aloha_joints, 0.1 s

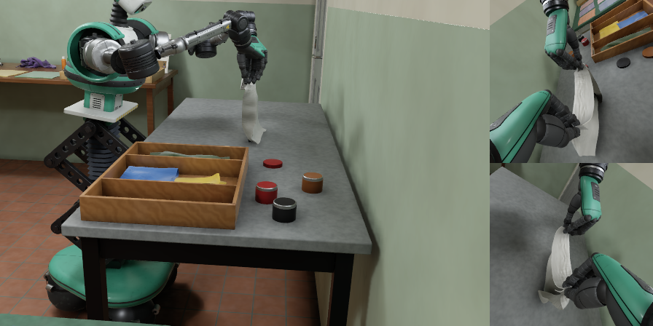R joints 99 51 -72 93 105 -74 -23, 536 -138 1066, 1 0 -100, 41 91 0, 0, tips 14 42 124, 23 51 126, 4 46 123, -13 47 122, -28 49 109. L joints 92 34 -63 93 88 -77 -4, 535 27 1065, 0 -1 -100, -49 87 -1, 0, tips 15 -36 125, 21 -50 126, 3 -51 126, -12 -47 122, -27 -49 109. Torso joints 227. Base. Camera 685 -1802 1325, -8 95 -32, 99 10 3
[1.603, 0.594, -1.093, 1.625, 1.540, -1.336, -0.062, 0.00, 0.015, -0.036, 0.125, 0.021, -0.050, 0.126, 0.003, -0.051, 0.126, -0.012, -0.047, 0.122, -0.027, -0.049, 0.109, 1.727, 0.883, -1.253, 1.626, 1.839, -1.296, -0.398, 0.00, 0.014, 0.042, 0.124, 0.023, 0.051, 0.126, 0.004, 0.046, 0.123, -0.013, 0.047, 0.122, -0.028, 0.049, 0.109, 0.227, 0.000, 0.000, 0.000]

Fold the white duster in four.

[1.643, 0.571, -1.061, 1.514, 1.590, -1.392, -0.162, 0.00, 0.019, -0.073, 0.108, 0.018, -0.029, 0.116, 0.005, -0.040, 0.120, -0.012, -0.047, 0.122, -0.027, -0.049, 0.109, 1.768, 0.798, -1.242, 1.527, 1.835, -1.335, -0.396, 0.00, 0.019, 0.073, 0.108, 0.019, 0.030, 0.116, 0.005, 0.042, 0.121, -0.013, 0.047, 0.122, -0.028, 0.049, 0.109, 0.227, 0.000, 0.000, 0.000]
